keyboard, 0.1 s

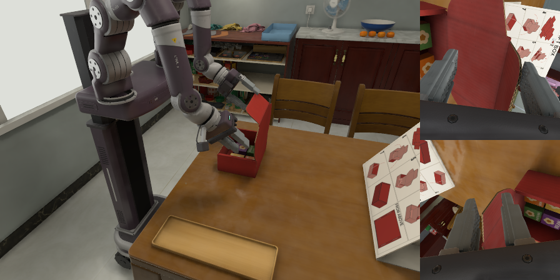R 79 443 674, 66 73 15, -74 61 28, 29. L 141 414 948, 77 55 -32, 50 -83 -24, 75. Base. Camera 1432, -1 53 85, 100 3 0

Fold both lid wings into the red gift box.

L> d5 r2 w11 i1 e2 j4 x6
